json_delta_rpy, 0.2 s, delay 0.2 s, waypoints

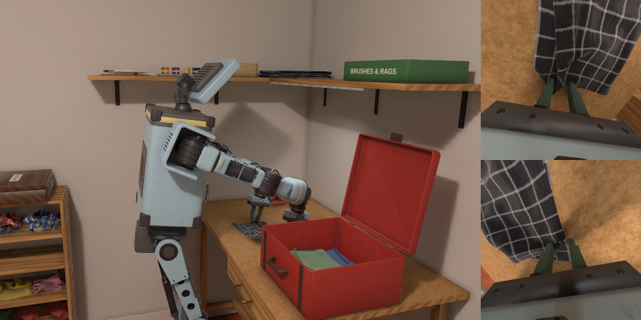R 496 -73 26, -21 -4 -98, 97 13 -22, 28. L 410 204 22, -21 -4 -98, -97 -14 22, 28. Base. Camera -249 -1739 767, 28 94 -21, 96 -28 2

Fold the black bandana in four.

{"right": {"position": {"x": 9.4, "y": 0.7, "z": -0.9}, "rotation": {"roll": 1.6, "pitch": -11.1, "yaw": -0.1}, "grip": 0.39}, "left": {"position": {"x": 8.7, "y": 1.4, "z": 0.3}, "rotation": {"roll": 1.6, "pitch": -11.1, "yaw": -0.1}, "grip": 0.38}, "base": {"forward": 0.1, "left": -0.1, "turn_left": 0.0}}
